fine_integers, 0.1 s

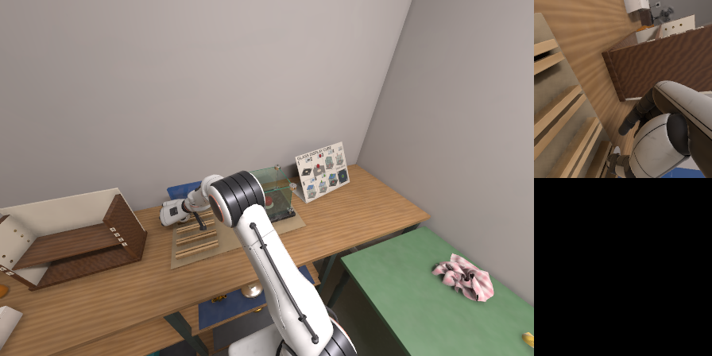R 763 340 71, 60 6 -80, -5 100 3, 21, tips 21 36 176, 22 95 178, 9 62 106, -14 57 94, -30 55 85. Base. Camera 24 127 791, 76 -28 -59, -35 -94 0
76279,34018,7128,-496,24915,598,2129,2127,3603,17637,2186,9482,17814,907,6242,10574,-1373,5695,9402,-3043,5536,8482,0,0,0

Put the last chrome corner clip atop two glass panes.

78851,34696,7198,-474,24867,632,3000,2106,3046,17632,2106,10168,17819,819,6222,10535,-1374,5695,9414,-3015,5537,8520,-1,13,2
